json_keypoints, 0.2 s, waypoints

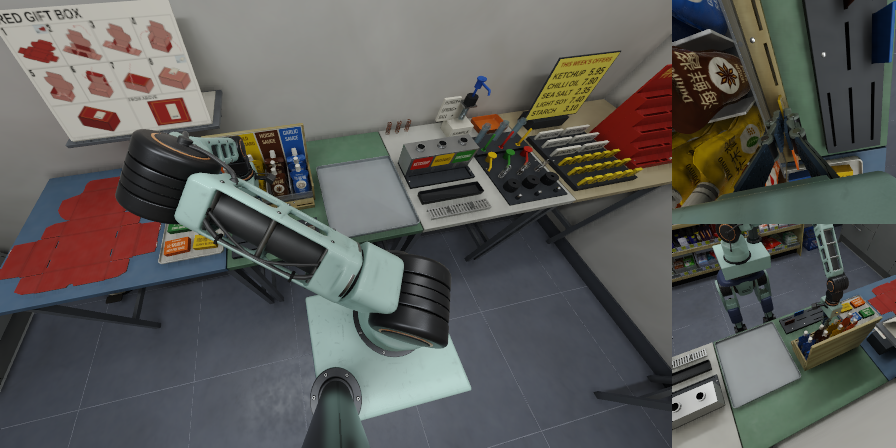R 514 301 61, 5 0 -100, -100 -1 -5, 3. Base. Camera -15 121 757, 49 -10 -87, -20 -98 0
{"arm": {"points": [508.3, 300.8, 181.1, 525.3, 300.7, 61.7, 502.6, 300.5, 60.7]}, "base": [0.0, 0.0, 0.000]}

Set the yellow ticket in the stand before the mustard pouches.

{"arm": {"points": [508.2, 300.9, 181.2, 530.2, 300.8, 62.1, 497.5, 300.5, 60.6]}, "base": [0.0, 0.1, 0.000]}
